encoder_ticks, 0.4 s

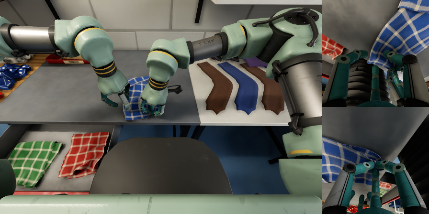R joints 105 15 -101 114 -104 79 88, 394 42 801, 1 21 -98, -98 21 3, 3, tips 0 -11 144, 8 3 142, -8 5 142. L joints 111 41 -100 123 -106 97 31, 405 150 839, 3 -6 -100, 94 -34 4, 42, tips 0 29 147, 25 -14 146, -25 -15 146. Torso joints 173. Base. Head 0 52. Camera 100 1 1201, 62 0 -79, 0 -100 0
3241,2218,904,3348,862,2942,3048,3,0,-11,144,8,3,142,-8,5,142,3307,2510,905,3449,845,3149,2399,42,0,29,147,25,-14,146,-25,-15,146,173,0,0,2048,2048,2636

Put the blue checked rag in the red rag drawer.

3241,2218,904,3347,862,2942,3048,18,0,10,130,-18,-10,122,17,-9,122,3302,2543,915,3408,821,3128,2442,31,0,23,144,16,-9,144,-18,-11,143,172,0,0,2048,2048,2635
